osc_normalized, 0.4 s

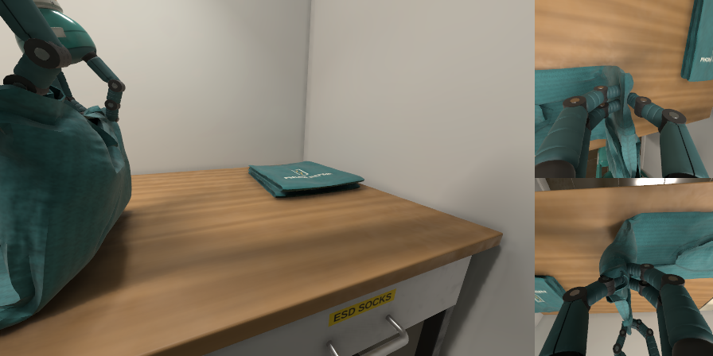R 363 221 203, 28 10 -95, -34 94 -1, 0, tips 0 -8 142, 12 10 144, -12 8 144. L 554 295 202, 22 -25 -94, 27 -91 30, 4, tips 0 11 143, 12 -10 144, -12 -9 144. Base. Head 0 15. Camera 192 0 183, 97 0 -26, 0 -100 0

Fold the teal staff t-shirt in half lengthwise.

[-0.106, 0.264, 0.248, 0.020, -0.053, -0.002, 1.00, 0.000, 0.000, 0.000, 0.000, 0.000, 0.000, 0.000, 0.000, 0.000, -0.103, 0.261, 0.246, -0.107, -0.100, -0.015, 1.00, 0.000, -0.010, -0.008, 0.000, 0.000, 0.000, 0.000, 0.000, 0.000, 0.000, 0.000, 0.000, 0.000, 0.000]
